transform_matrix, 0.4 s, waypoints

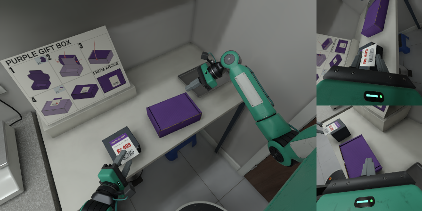R 567 -289 1039, 41 65 -65, 85 -53 0, 0. L 483 106 994, 58 -74 -36, -51 2 -86, 43. Base. Camera 207 135 1616, 50 -35 -79, -61 -79 -4
right matrix: 0.347 0.845 0.406 0.567 0.544 -0.534 0.647 -0.289 0.764 -0.003 -0.646 1.039; gripper: 0.000
left matrix: -0.642 -0.506 0.575 0.483 -0.677 0.022 -0.736 0.106 0.360 -0.862 -0.356 0.994; gripper: 0.043
base: 0.000 0.000 0.000

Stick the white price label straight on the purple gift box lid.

right matrix: 0.347 0.845 0.406 0.567 0.544 -0.534 0.647 -0.289 0.764 -0.003 -0.645 1.038
left matrix: -0.647 -0.503 0.573 0.483 -0.673 0.025 -0.739 0.106 0.358 -0.864 -0.355 0.994; gripper: 0.000
